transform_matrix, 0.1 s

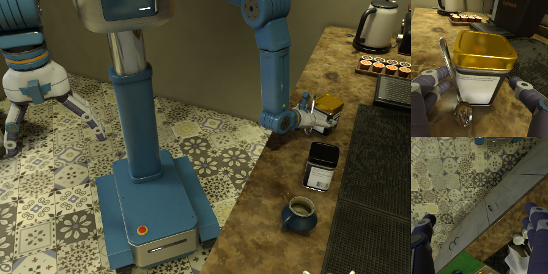R 660 -225 1164, 0 0 -100, 0 100 0, 126, tips 0 -75 146, 12 74 147, -12 74 147. L 432 541 869, -26 90 -34, 95 30 9, 87, tips 0 53 145, 12 -51 147, -12 -52 147. Camera 1187 -137 1547, -73 26 -63, 34 94 0
right matrix: -1.000 0.001 0.002 0.660 0.001 1.000 -0.001 -0.225 -0.002 -0.001 -1.000 1.164; gripper: 0.126; thumb: 0.000 -0.075 0.146; index: 0.012 0.074 0.147; middle: -0.012 0.074 0.147
left matrix: -0.185 0.949 -0.257 0.432 0.303 0.304 0.903 0.541 0.935 0.089 -0.344 0.869; gripper: 0.087; thumb: 0.000 0.053 0.145; index: 0.012 -0.051 0.147; middle: -0.012 -0.052 0.147

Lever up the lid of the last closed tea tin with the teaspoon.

right matrix: -1.000 0.001 0.000 0.659 0.001 1.000 -0.001 -0.225 0.000 -0.001 -1.000 1.164
left matrix: -0.185 0.949 -0.257 0.438 0.304 0.304 0.903 0.526 0.935 0.089 -0.344 0.868; index: 0.012 -0.052 0.147
